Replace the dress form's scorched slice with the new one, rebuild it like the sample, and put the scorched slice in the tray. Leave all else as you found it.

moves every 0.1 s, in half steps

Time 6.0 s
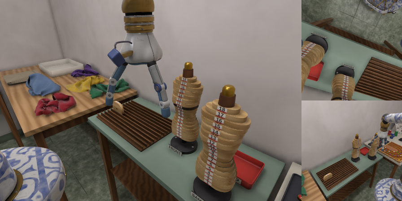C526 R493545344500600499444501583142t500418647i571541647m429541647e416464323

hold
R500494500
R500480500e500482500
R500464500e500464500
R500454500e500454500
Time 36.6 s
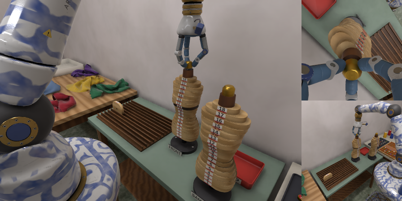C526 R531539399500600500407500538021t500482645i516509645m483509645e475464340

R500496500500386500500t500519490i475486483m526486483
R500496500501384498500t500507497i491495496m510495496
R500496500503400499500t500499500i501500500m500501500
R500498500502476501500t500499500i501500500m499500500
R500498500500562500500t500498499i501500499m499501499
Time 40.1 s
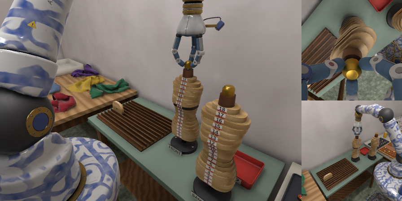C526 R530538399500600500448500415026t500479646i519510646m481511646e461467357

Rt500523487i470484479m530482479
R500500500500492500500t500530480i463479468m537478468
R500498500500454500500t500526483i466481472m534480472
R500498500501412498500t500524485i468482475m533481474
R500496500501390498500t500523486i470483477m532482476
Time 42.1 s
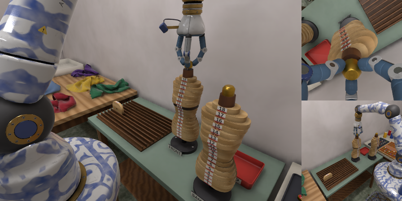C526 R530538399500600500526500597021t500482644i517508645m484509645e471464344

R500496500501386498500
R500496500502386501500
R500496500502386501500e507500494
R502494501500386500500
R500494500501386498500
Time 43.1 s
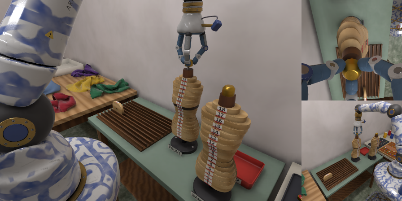C526 R531537399500600500403500476021t500482644i516508644m483509645e476464339

R501500498500432500500
R498500499502472501500
Rt500521488
R500498500
R500496500500502500500
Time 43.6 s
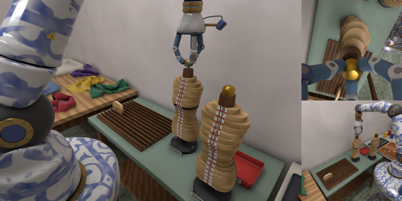C526 R531537399500600500415500448021t500482644i516508644m484509645e477464338

R492480494500510500500
R480466485500518500500
R460474472500526500500
R443496460498534499500
R435510454498538499500
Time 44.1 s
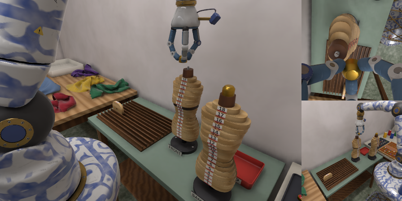C526 R523533394500600500407500464021t500482644i516508644m484509645e469459333

R435516454500540500500
R442524457499538502500
R449532462499538502500
R458544471499538502500
R465556476499538502500
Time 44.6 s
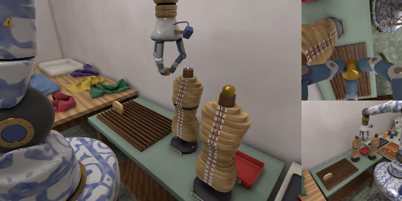C526 R508541384500600501400500499021t500482644i516508644m484509645e456454325

R475570482499538502500
R483582488498540499500
R492592494498538499500
R496600498500538500500
R498604499500538500500
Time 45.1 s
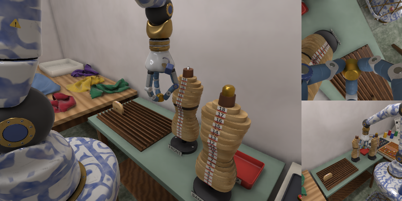C526 R504563381500600500406500533021t500482644i516508644m484509645e461456329

R498604499500538500500
R497604501500538500500
R498604499500538500500
R498604499501538498500
R498602499501538498500
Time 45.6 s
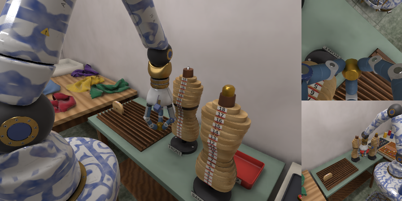C526 R504592381499600500423500564021t500482644i516508644m484509645e474464342

R498602499501538498500
R498604499500538500500
R499604502500530500500
R499598502501522498500
R500572500501512498500
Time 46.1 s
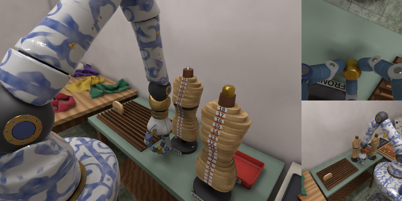C526 R503619381500600500445500583021t500482644i516508644m484509645e485480358

R499540497t500516492i477489486m523486485
R501516498t500506498i492496496m509495496
R502506501t500499500i501500500m500501500
Rt500499500i501500500m499501500
Rt500498500i501501500m499501500
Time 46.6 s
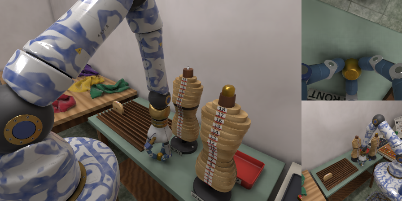C526 R503625381500600500446500584025t500480645i518509645m482510645e487484361

Rt500498500i501501500m498501500
Rt500495500i505503500m495503500
Rt500493501i506504501m494504501
Ri505504501
Ri503503501
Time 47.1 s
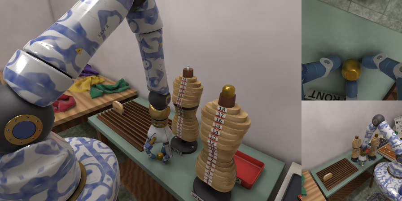C526 R503625381500600500446500584038t500473646i524513646m476514646e487485361

Rt500498501
Rm499501500
R498496499t500497500i502502500m498501500
R498464499t500492500i507504500m493504500
R498424499500502500500t500487500i512507500m489506500e462442468
R499400497500514500500t500484500i515508500m485508500
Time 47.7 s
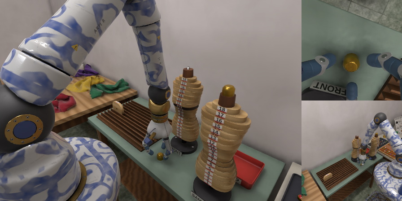C526 R503617381500600500447500585054t500464647i530517646m470517646e483479358

R496398498500526500500t500483500i516509500m484509500
R495404496499532502500t500484500i515508500m485509500
R493408495499536502500i510506500
R495410496499538502500
R495410498499538502500
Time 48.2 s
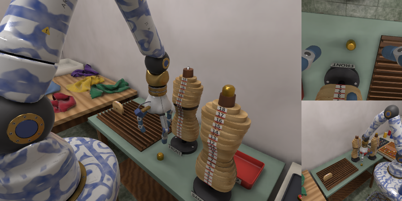C526 R502592380500600500473500596096t500444647i548528646m452528647e469463345

R496412498499538502500
R498412499500538500500
R502412501500538500500
R505414502497538501500
R507416505497536501500
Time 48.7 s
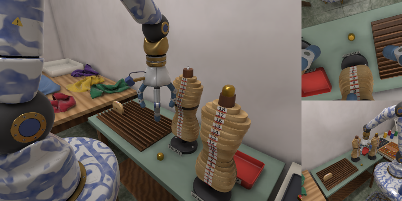C526 R502569380500600501507499600097t500443647i549528646m451529646e457456333

R506418507499536502500
R508418508499538502500
R513422510500538500500
R527430518500536500500
R539438526499536502500
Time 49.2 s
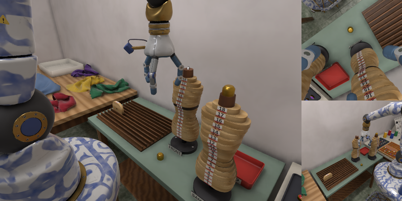C526 R505548382500600501539499592097t500443647i549528646m451529646e453454328

R555454539499536502500
R571470551500536500500
R584484557500534500500
R588492558500532500500
R578512552500526500500
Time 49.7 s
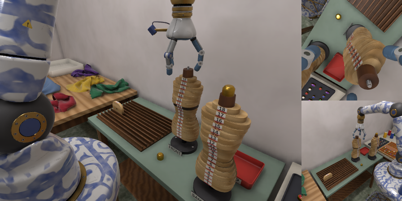C526 R524540395499600500566501575097t500443647i549528646m451529646e465460342

R560534542501520498500
R537552525501512498500
R515560511501506498500
R504544502
R500520500
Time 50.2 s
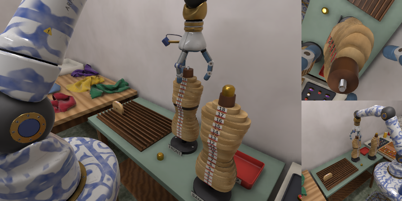C526 R532551401499600500574501567097t500443647i549528646m451529646e472467350

hold
hold
R500516500e497504507
R498532499
R498540499
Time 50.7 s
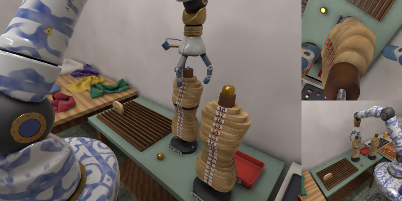C526 R532555401500600500574500568097t500443647i549528646m451529646e472468352

R501536498t500504500i497498500m503498500
R501524498t500509500i492496500m507495500
Rt500512500i489494500m511494500
R500502500t500510500i489494500m511494500
R500502500t500499500i499499500m501500500
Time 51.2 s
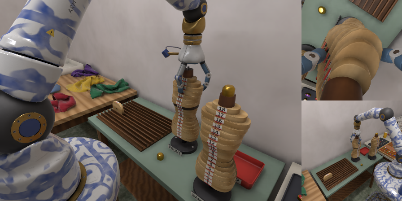C526 R532560401500600500574500568080t500452647i542525647m459525647e473469353

Rt500504499i494496499m505496499
R500504500t500510498i488492498m511492498
Rt500514498i484489497m515489497
Ri486489497
Rt500517498i486487497m514487497
